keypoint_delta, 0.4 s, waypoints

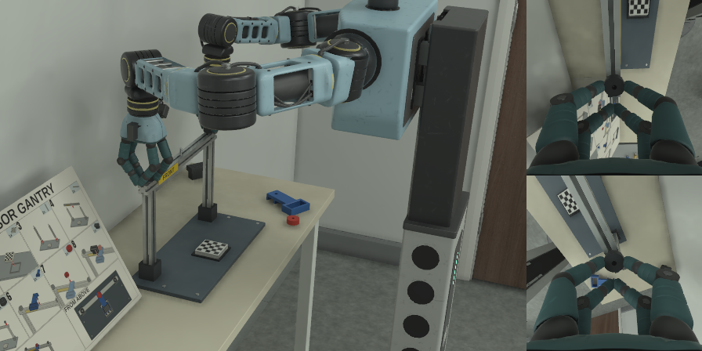R -81 676 1834, 0 100 0, -70 0 71, 20, tips 18 -18 130, 19 18 130, -19 4 131, -19 -5 130. L -206 677 1521, 0 100 0, 92 0 -39, 21, tips 19 18 130, 19 -19 131, -19 -5 130, -19 5 130. Base. Camera 924, 2 40 92, 100 -4 0

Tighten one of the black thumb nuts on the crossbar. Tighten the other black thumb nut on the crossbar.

R500500500490499510510499490t501529485i495457466m500458460r500542461 L498500501484500503515500498t500470483i500543470m500538466r500462466 B500500500
